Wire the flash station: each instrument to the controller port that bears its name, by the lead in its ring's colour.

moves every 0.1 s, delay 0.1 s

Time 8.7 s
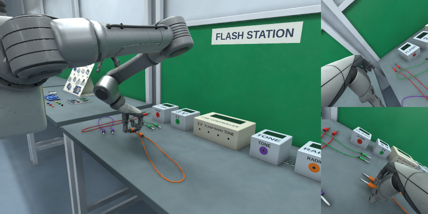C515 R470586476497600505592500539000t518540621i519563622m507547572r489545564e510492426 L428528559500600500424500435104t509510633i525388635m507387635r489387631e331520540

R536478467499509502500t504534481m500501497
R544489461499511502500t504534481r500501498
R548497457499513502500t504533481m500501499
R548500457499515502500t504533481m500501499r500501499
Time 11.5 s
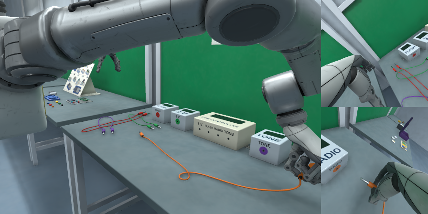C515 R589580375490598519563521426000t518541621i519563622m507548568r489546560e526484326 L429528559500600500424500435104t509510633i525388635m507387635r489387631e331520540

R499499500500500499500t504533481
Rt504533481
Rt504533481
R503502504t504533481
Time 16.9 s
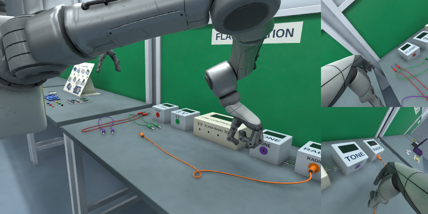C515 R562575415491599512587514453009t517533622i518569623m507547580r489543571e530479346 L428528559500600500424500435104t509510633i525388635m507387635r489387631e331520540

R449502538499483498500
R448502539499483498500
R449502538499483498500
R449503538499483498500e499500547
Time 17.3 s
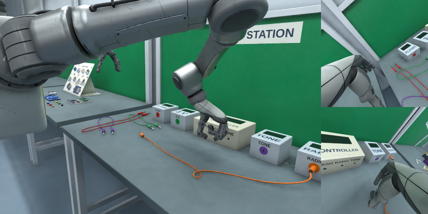C515 R541577432492599508597510476009t517533622i518569623m507547580r489543571e532478359 L428528559500600500424500435104t509510633i525388635m507387635r489387631e331520540

R449503538500484497500
R449502538500484497500
R449502538500484498500
R449502538500484498500
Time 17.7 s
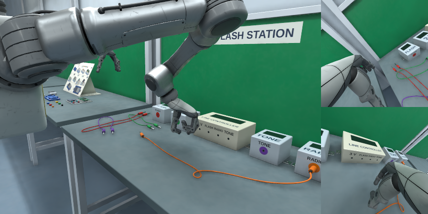C515 R520578448495600505600505500009t517533622i518569623m507547580r489543571e530479379 L428528559500600500424500435104t509510633i525388635m507387635r489387631e331520540

R449502538501485498500
R450502537501486498500
R449502537501487498500e478506552
R454502534501489498500e477505547
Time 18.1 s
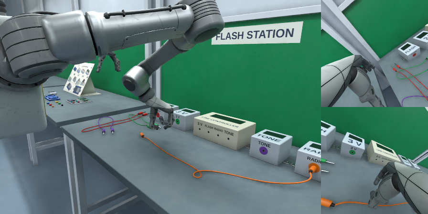C515 R498579464497600504598502521009t517533622i518569623m507547580r489543571e525481400 L428528559500600500424500435104t509510633i525388635m507387635r489387631e331520540

R462502528501491499500
R473501520501494500500
R482500512501496500500
R490499506
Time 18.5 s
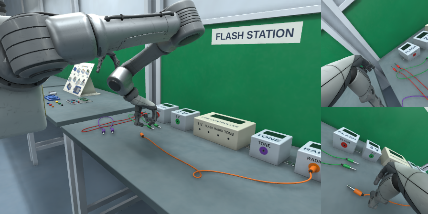C515 R483580475498600505595500532009t517533622i518569623m507547580r489543571e516483416 L428528559500600500424500435104t509510633i525388635m507387635r489387631e331520540

R496499502501499500500
hold
R499500499
hold
hold
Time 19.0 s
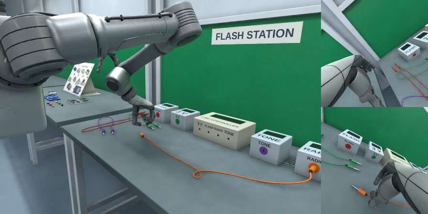C515 R482580477498600505594500533009t517533622i518569623m507547580r489543571e514484419 L428528559500600500424500435104t509510633i525388635m507387635r489387631e331520540

hold
R499507501
R498515504
R497522505
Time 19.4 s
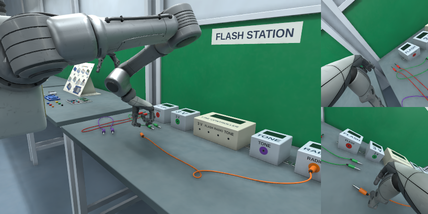C515 R481582477498600505594500533009t517533622i518569623m507547580r489543571e514485419 L428528559500600500424500435104t509510633i525388635m507387635r489387631e331520540

R497524505
R498523502
R499518500
R499512499
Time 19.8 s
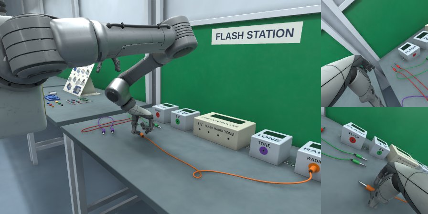C515 R480592480498600505594500533009t517533622i518569623m507547580r489543571e512492423 L428528559500600500424500435104t509510633i525388635m507387635r489387631e331520540

R500507499
R500504499
hold
Ri500501501
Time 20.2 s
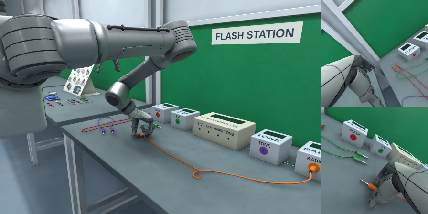C515 R480595480498600506594500533009t517533622i518568623m507547580r489543571e512495424 L428528559500600500424500435104t509510633i525388635m507387635r489387631e331520540

hold
Rt500500501i500501502
Ri499502502
Rt500501501i499501502
Rt501504500i500497501
Rt501505500i501496501
Rt501505500
Rt501505500i500496501
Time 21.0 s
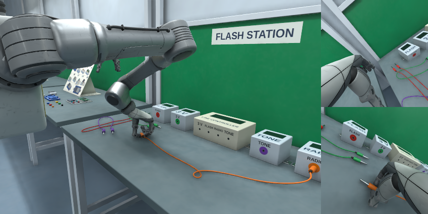C515 R481595480499600506594499533005t517536622i519566623m507547580r489543571e512495424 L428528559500600500424500435104t509510633i525388635m507387635r489387631e331520540

Rt500506498i500495498
Rt502520491i503481489m500500497r500500497
Rt504533481i507470478
R499500498t505536479i506468475m500500496r500500497
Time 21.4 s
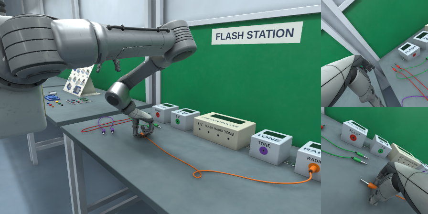C515 R480595480498600506594500533000t518539622i521563623m507547579r489543571e512495424 L428528559500600500424500435104t509510633i525388635m507387635r489387631e331520540

R499495498t505535480i503468476m500500497r500500497
R500489498t504534481m500500497r500500497
R500480498500501500500t504533482m500500497r500500497
R503472497500503501500t504533482m500500497r500501497
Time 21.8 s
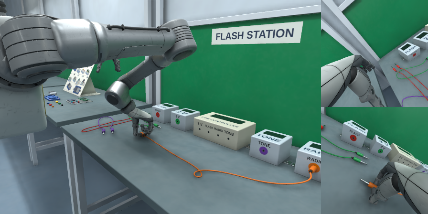C515 R480593479498600505594500533000t518541620i519564622m507547575r489543566e512494424 L428528559500600500424500435104t509510633i525388635m507387635r489387631e331520540

R512468490500509502500t504533481m500500497r500501497
R523471481499516503500t504533481m500500497r500501497
R535480472499523504500t504533480i508467475m500500497
R543491465499527505500t504533481m500501497r500501498
